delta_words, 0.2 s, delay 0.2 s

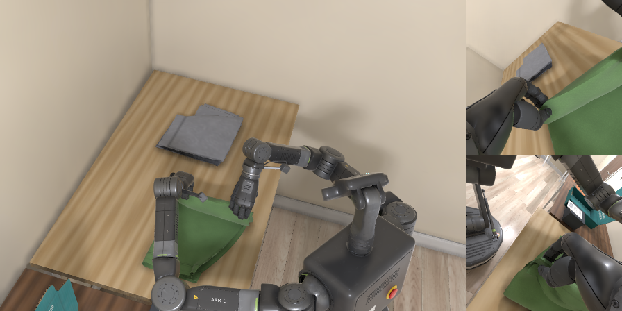R 156 1299 955, 1 100 4, -27 4 -96, 1, tips 14 43 122, 16 59 125, 4 58 124, -13 55 122, -27 56 109. L -48 1299 1010, 3 99 11, -27 11 -96, 0, tips 18 -44 122, 22 -61 127, 5 -57 126, -13 -49 122, -28 -51 109. Base. Camera 1424, 6 73 68, 100 -9 0

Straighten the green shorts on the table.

R left 8 down 19 near 31 tipaway 2 close 1t506534479i504477490m500490495r501500500l500500500 L left 9 down 20 near 31 tipaway 1t503466479i497530486m500515492r500500500l500500500 B500500500
